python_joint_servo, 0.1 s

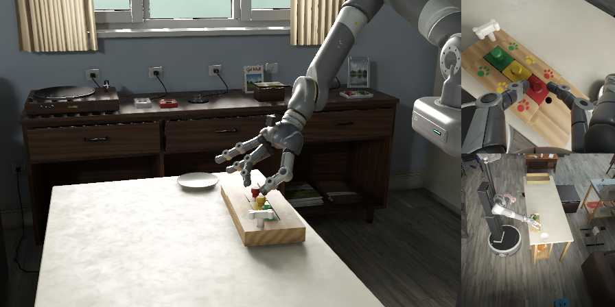R joints 77 60 52 130 31 -2 -33, 544 -71 76, 53 41 -74, 69 -72 9, 33, tips 0 -30 176, 30 123 158, 0 27 178, -30 122 160. Torso joints 780. Base. Camera 676 1216 563, -5 -95 -30, -100 5 0
arm.servo_j([1.345, 1.048, 0.903, 2.267, 0.547, -0.039, -0.573])
arm.gripper.move(0.033)
arm.move_thumb(0.000, -0.030, 0.176)
arm.move_index(0.030, 0.123, 0.158)
arm.move_middle(0.000, 0.027, 0.178)
arm.move_ring(-0.030, 0.122, 0.160)
torso.move(0.780)
base.move(0.000, 0.000, 0.000)

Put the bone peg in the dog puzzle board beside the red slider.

arm.servo_j([1.346, 0.991, 0.962, 2.318, 0.611, -0.093, -0.500])
arm.gripper.move(0.034)
arm.move_thumb(0.000, -0.029, 0.176)
arm.move_index(0.030, 0.124, 0.158)
arm.move_ring(-0.030, 0.124, 0.158)
